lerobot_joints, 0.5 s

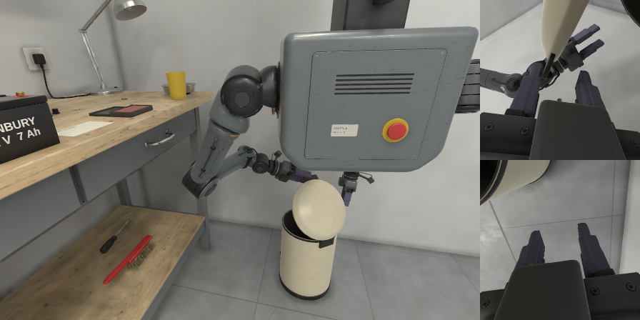R joints 74 22 -126 64 -45 10 57, 501 -204 386, -8 10 -99, 99 -14 -9, 45. L joints 11 29 -29 96 -59 6 -110, 410 13 557, 9 -94 -34, 59 32 -74, 45. Torso joints 130. Base. Camera -579 200 1052, 92 9 -39, 9 -100 -3
{"right_j1.pos": 73.9, "right_j2.pos": 21.8, "right_j3.pos": -125.6, "right_j4.pos": 64.2, "right_j5.pos": -45.1, "right_j6.pos": 9.8, "right_j7.pos": 56.8, "right_grip.pos": 48, "left_j1.pos": 11.3, "left_j2.pos": 29.3, "left_j3.pos": -29.4, "left_j4.pos": 96.0, "left_j5.pos": -59.0, "left_j6.pos": 5.9, "left_j7.pos": -109.9, "left_grip.pos": 48, "t1.pos": 130.1, "forward.pos": 0.0, "left.pos": 0.0, "turn_left.pos": 0.0}

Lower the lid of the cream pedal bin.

{"right_j1.pos": 73.9, "right_j2.pos": 21.8, "right_j3.pos": -125.6, "right_j4.pos": 64.2, "right_j5.pos": -45.1, "right_j6.pos": 9.8, "right_j7.pos": 56.8, "right_grip.pos": 48, "left_j1.pos": 17.2, "left_j2.pos": 24.0, "left_j3.pos": -31.6, "left_j4.pos": 69.7, "left_j5.pos": -54.6, "left_j6.pos": 11.3, "left_j7.pos": -110.2, "left_grip.pos": 48, "t1.pos": 130.1, "forward.pos": -0.1, "left.pos": 0.0, "turn_left.pos": 0.0}
